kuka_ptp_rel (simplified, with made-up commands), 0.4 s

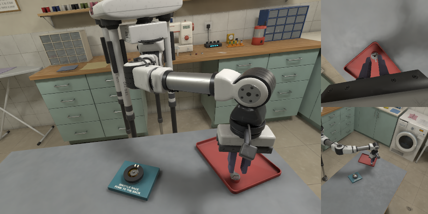R joints 35 97 -88 62 -86 96 -120, 886 -50 905, 0 -2 -100, -54 -84 2, 20. Torso joints 571. Camera 1094 -327 1275, -81 32 -49, 42 90 -10

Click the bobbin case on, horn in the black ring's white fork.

PTP_REL {A1 0.36, A2 -1.18, A3 -0.67, A4 0.85, A5 -0.68, A6 -1.17, A7 -0.13}
